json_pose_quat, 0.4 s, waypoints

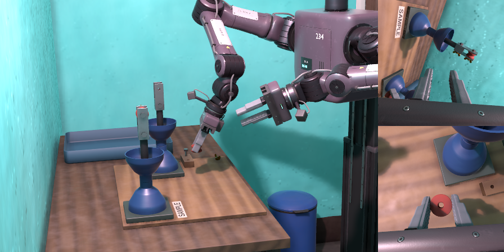R 490 -133 119, 42 -20 -88, -42 -91 1, 33. L 482 159 278, 83 -42 -38, 48 16 86, 27. Base. Camera 1270 1540 683, -40 -88 -26, -91 42 -3
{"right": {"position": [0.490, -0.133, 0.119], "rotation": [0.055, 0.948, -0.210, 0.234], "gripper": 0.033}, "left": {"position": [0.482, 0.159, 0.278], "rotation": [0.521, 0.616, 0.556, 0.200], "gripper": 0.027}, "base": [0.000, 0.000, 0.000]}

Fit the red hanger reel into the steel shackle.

{"right": {"rotation": [0.054, 0.948, -0.211, 0.232], "gripper": 0.021}, "left": {"position": [0.482, 0.158, 0.278], "rotation": [0.522, 0.621, 0.550, 0.199]}, "base": [-0.033, -0.114, -0.002]}
